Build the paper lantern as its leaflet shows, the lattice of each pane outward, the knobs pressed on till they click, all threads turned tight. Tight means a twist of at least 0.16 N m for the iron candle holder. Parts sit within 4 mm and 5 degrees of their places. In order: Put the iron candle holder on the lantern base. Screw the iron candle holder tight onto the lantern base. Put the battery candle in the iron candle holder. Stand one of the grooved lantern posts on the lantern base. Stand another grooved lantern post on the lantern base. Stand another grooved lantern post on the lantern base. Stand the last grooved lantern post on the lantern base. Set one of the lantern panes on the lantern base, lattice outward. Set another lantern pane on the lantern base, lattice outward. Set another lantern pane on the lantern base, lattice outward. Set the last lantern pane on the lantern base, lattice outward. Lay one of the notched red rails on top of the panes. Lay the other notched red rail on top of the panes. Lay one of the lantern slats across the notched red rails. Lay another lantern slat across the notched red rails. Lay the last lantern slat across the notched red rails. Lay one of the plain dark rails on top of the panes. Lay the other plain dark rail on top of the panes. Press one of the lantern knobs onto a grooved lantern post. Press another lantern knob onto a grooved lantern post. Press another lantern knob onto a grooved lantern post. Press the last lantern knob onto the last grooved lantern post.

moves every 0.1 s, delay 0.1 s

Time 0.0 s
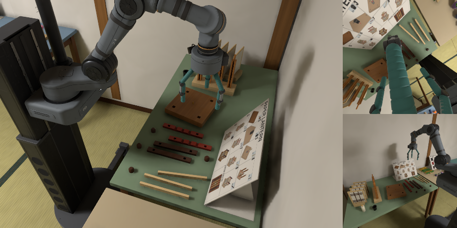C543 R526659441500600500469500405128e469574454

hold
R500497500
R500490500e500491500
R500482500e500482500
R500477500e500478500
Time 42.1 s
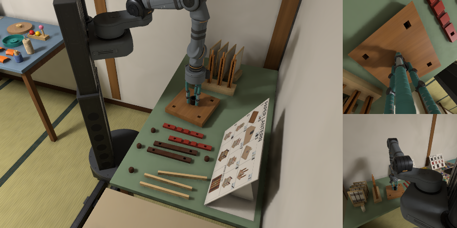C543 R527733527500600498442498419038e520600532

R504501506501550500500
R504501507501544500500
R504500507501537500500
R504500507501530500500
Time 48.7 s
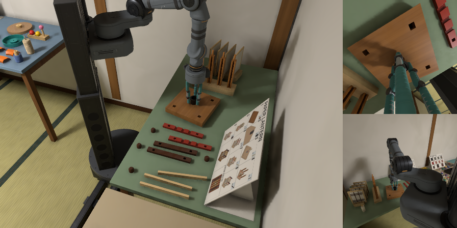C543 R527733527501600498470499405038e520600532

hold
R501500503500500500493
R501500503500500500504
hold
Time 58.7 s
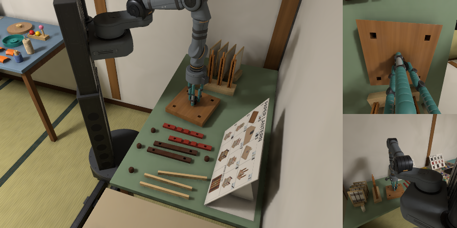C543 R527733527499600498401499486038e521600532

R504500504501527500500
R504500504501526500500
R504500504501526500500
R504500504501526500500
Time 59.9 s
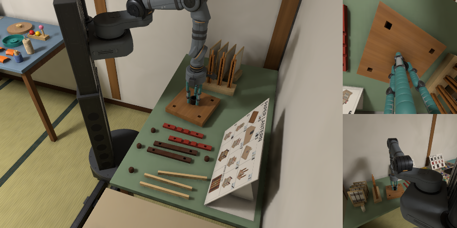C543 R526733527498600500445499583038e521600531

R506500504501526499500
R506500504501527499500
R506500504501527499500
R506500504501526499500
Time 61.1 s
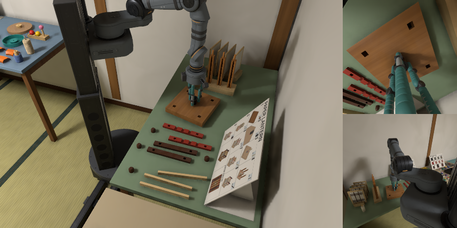C543 R526733527499600500533500595038e520601531

hold
hold
hold
R500500500500500500500
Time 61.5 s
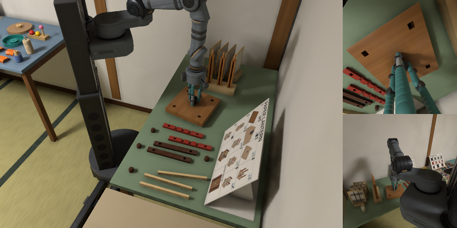C543 R526733527499600500532500595038e520600531

hold
hold
hold
R501500499500500500511
hold
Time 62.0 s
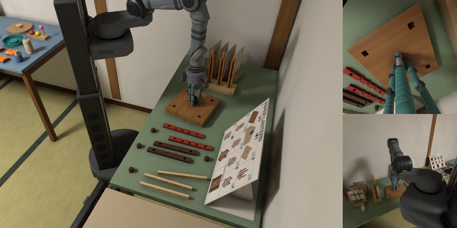C543 R526733527499600500531500595038e520600531

hold
hold
hold
R501500502501492499500
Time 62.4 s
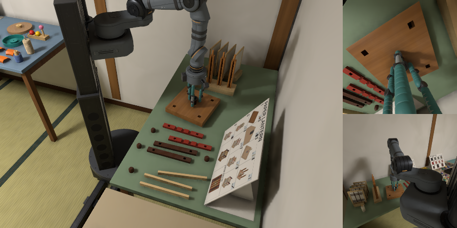C543 R526733527499600500531500595049e520600531

R504500504501476499500
R504499504500460500500
R502499502499449500500
R500500501499444500500
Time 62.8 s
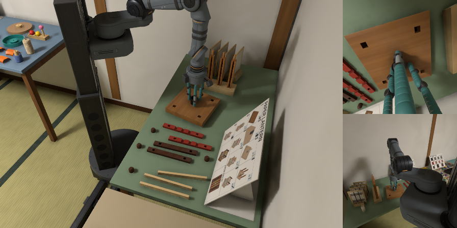C543 R528733528499600501489499599049e521600532

R499500500499443500500
R499500500499444500500
R500500499499443500500
R500500499499443500500
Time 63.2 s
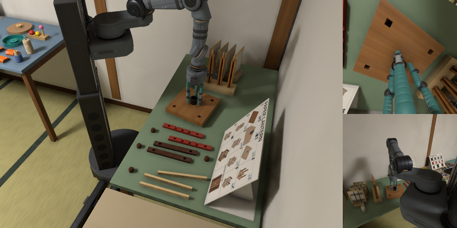C543 R527733528499600499418499557049e522600533

R500500499500443500500
R501500500500443501500
R501500500499443501500
R500500500499443500500
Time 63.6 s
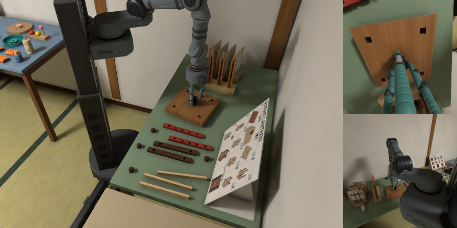C543 R528733528499600498403498475049e522600533

R499500500500443500500
R498500500500447500500
R499501499500453501482
R500501499500468501500
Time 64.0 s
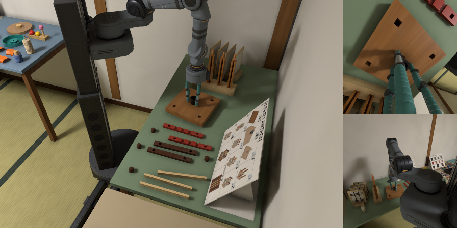C543 R528733528501600498452499412049e523600532

R500500500500486500500
hold
hold
hold
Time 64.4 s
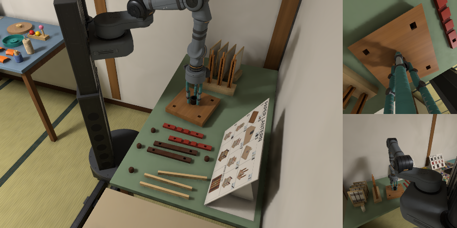C543 R528733528501600498471499404039e523600531

hold
hold
hold
R501499503500501500490
hold
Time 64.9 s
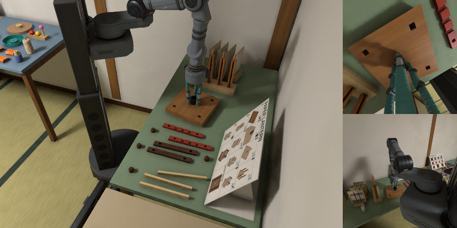C543 R527733527501600498471499404038e522600531

hold
hold
hold
R502500503500511500500
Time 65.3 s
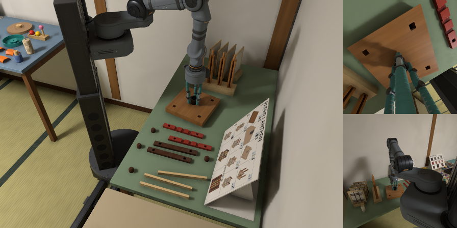C543 R527733527501600498471499404038e522600531

R502500503500521500500
R502500503500525500500
R502500503500526500500
R502500503500526500500
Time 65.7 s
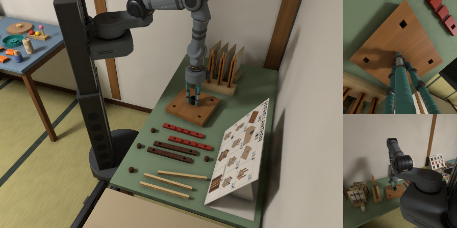C543 R527733527501600498442498419038e522600532

R502500504501526500500
R502500504501526500500
R503500504501526500500
R503500504501525500500
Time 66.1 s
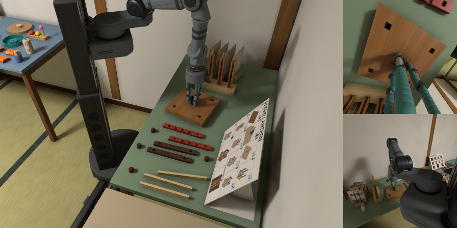C543 R527733527500600498416499446038e522600532

R503500504500525500500
R503500504501526500500
R503500504501526500500
R503500504501526500500
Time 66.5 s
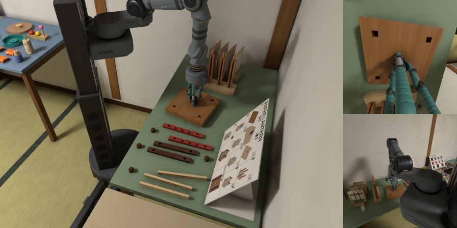C543 R527733527499600498402499479038e522600532

R504500504501526500500
R504500504501526500500
R504500504501526500500
R504500504501526500500
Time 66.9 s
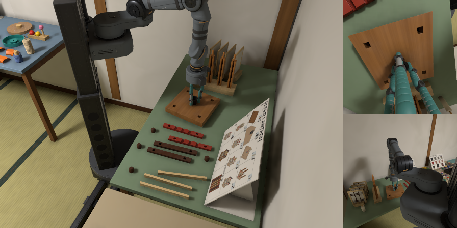C543 R527733527498600498401499516038e522600532

R504500504501526499500
R504500505501526499500
R505500505501526500500
R505500504501526500500
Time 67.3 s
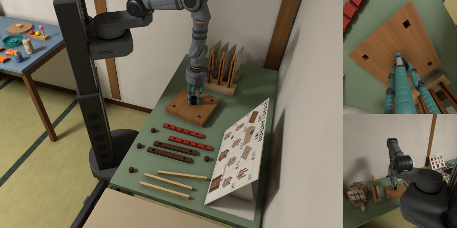C543 R527733527498600499414499551038e522601531

R505500504501526499500
R505500504501526499500
R505500504501525499500
R505500504501520500500
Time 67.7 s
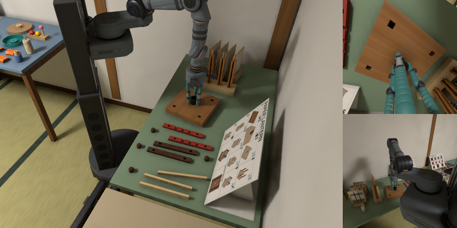C543 R527733527498600500437499577038e521601531

R501500501500498500500
hold
hold
hold
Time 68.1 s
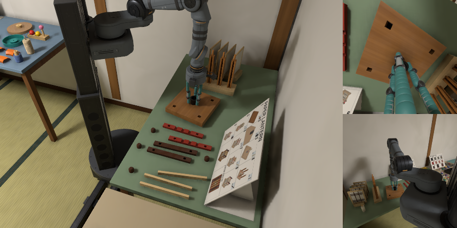C543 R527733527498600500435499576038e521600531

hold
R501500501500500500514
hold
hold
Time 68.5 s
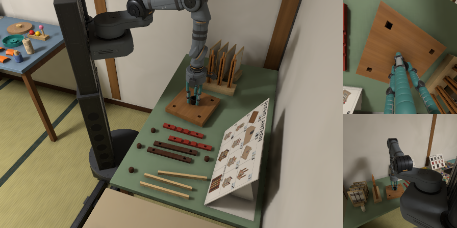C543 R527733527498600500435499576041e521600531

R501500500
hold
hold
hold
hold
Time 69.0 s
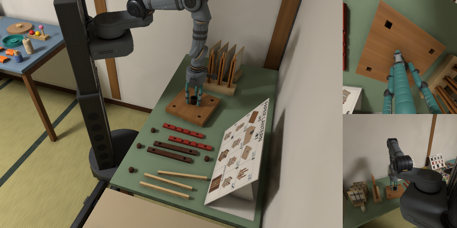C543 R527733527498600500435499576052e522600531

R500490500
R500479500
R500471502
R499469507
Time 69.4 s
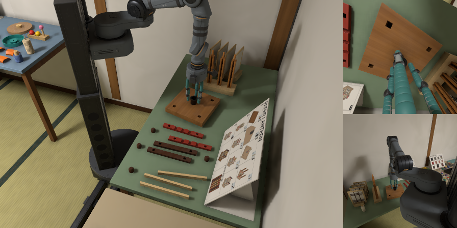C543 R527726527498600500435499576052e521593531

R496469523500498500500
R492471541500496500497
R489475554501494500500
R489481559501494501500
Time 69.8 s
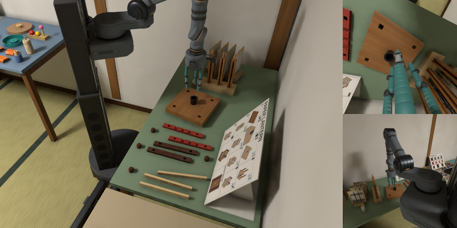C543 R525713542499600500431500573049e517580545

R489485560500494501500
R489488559500494501500
R489489561501495500500
R490490557501496500500
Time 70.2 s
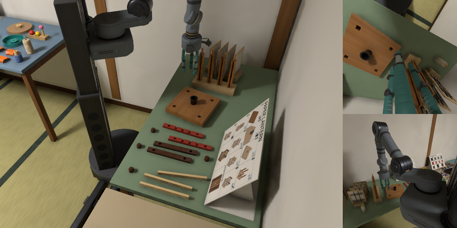C543 R521707567499600499426500567049e513574568

R493494535501497501500
R497499511
R500501498
hold
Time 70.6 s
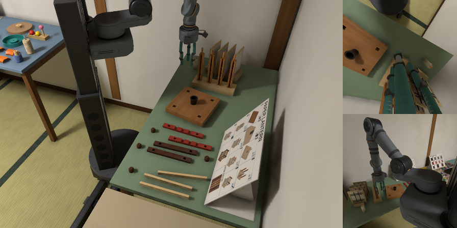C543 R519705576499600499424499565049e512573576

R499500500
R499500500
hold
R500500498499500501500
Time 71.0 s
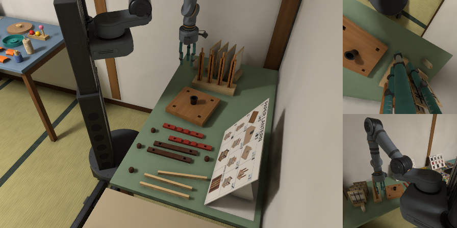C543 R519705576499600500424499565049e512573575

hold
hold
R499500499
hold
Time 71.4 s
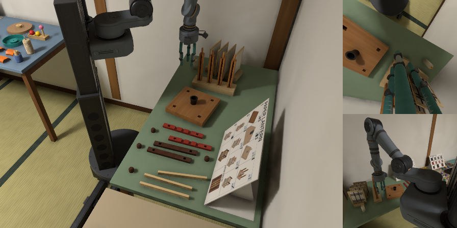C543 R519705576498600499424499565049e512573575

R501499510500498500497
R503497535500495500500
R506497554499492500500
R513499561499489500500
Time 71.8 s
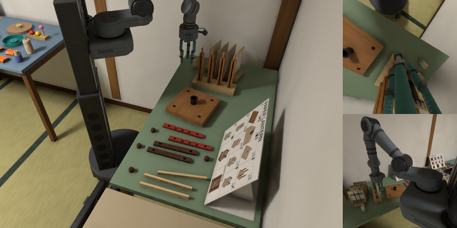C543 R520705588499600499420500560046e513572586

R521503559500487500500e479515540
R528505555500487501500e478522531
R534509557498484501500e481531532
R538513558494481501500e488537539
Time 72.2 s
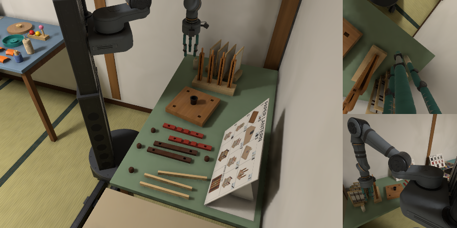C543 R526709610500600507413496549046e512578598

R539516548491482499500e497536537
R531521528491488497500
R513521508
R501512498
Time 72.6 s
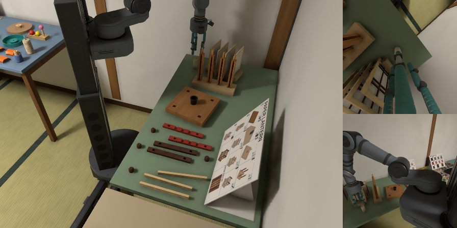C543 R536718623499600498406500534046e512591610

hold
hold
hold
hold
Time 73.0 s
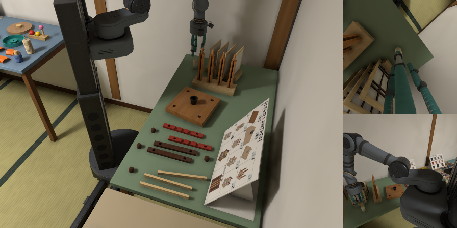C543 R536718623500600499406500534046e513591609

R499511498501500500500
R498523497
R499529498
R500529500
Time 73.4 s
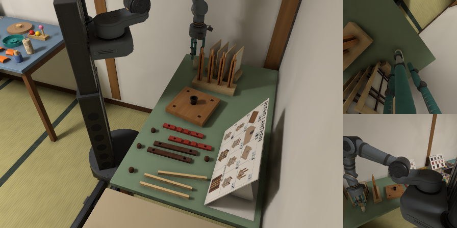C543 R536726622500600500406500534046e515598610

R500527500
R500523500
R500513500
R500504500
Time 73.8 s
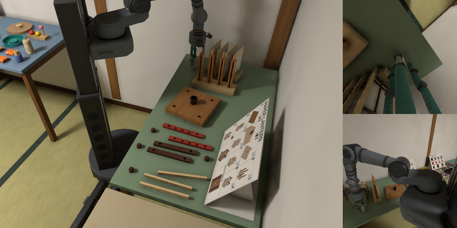C543 R536736622500600500406500534046e518606611

hold
R500500500500499500460
R500500500500499500460
R500500500500500500460
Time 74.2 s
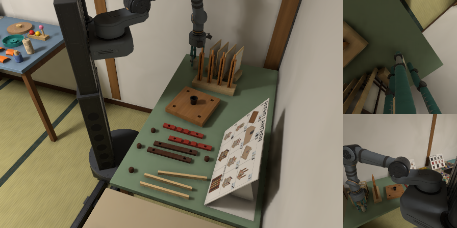C543 R536736622500600500406500533038e518606611

R500500500500500500461
hold
hold
hold
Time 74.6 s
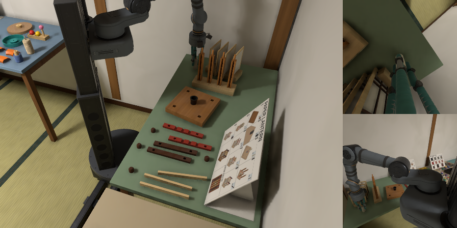C543 R536736622500600500406500533026e518606611

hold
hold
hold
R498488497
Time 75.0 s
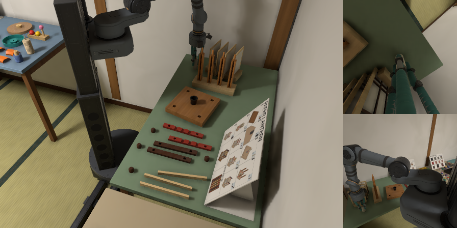C543 R536736622500600500406500533026e518606611

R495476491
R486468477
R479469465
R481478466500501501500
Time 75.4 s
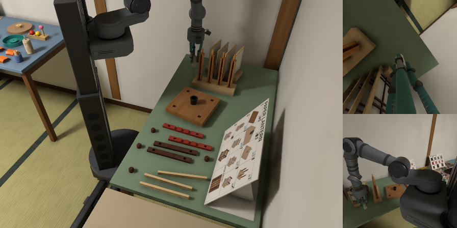C543 R531724613501600501406501533028e515592605

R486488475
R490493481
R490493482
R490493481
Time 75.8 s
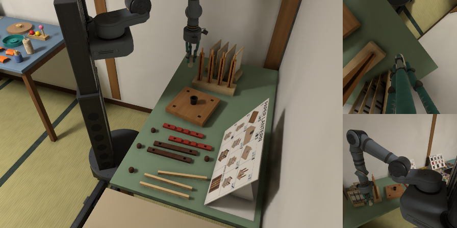C543 R526719604500600500406500534026e515587599

R490491476
R490489467
R490489461
R492490459
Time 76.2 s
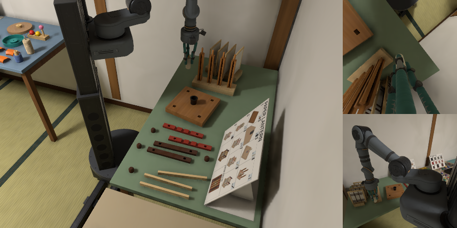C543 R521714591501600500406500534026e515581589

R496490458
R502490451
R505490443
R507490438e490492449
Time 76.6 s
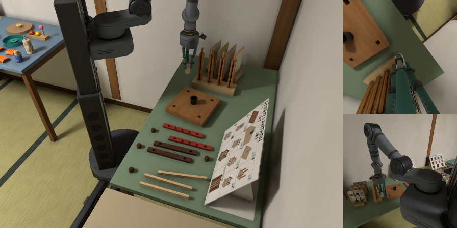C543 R521710570500600501406500534026e517577569

R508491438e474497457
R507491437
R510491434
R508501435
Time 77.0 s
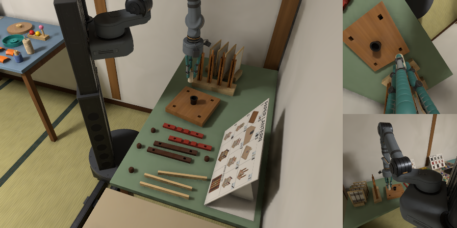C543 R524707544500600501406500534026e510576549

R508510441
R505518462
R502523484
R501517497
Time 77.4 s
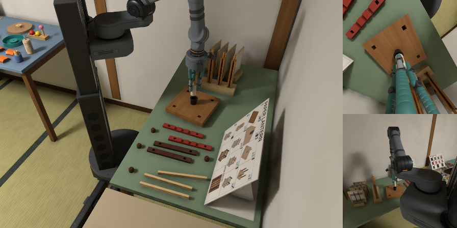C543 R526714526499600501406499534026e513583534

R501507501
hold
hold
hold
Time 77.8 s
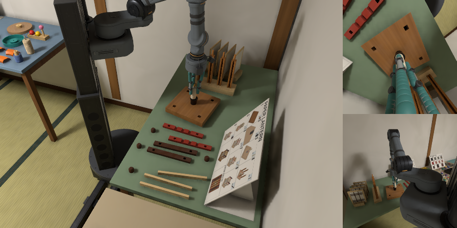C543 R526716526500600500406500534026e514584534

hold
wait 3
R501500501
R502501502
R503502503
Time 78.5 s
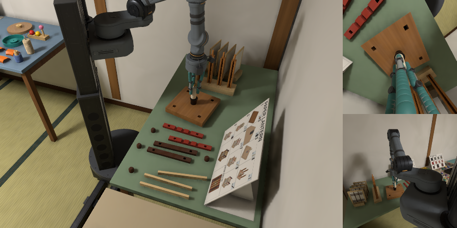C543 R527716527500600500406500534026e514584534

R503503503
R502504502
R500505501
R500505500
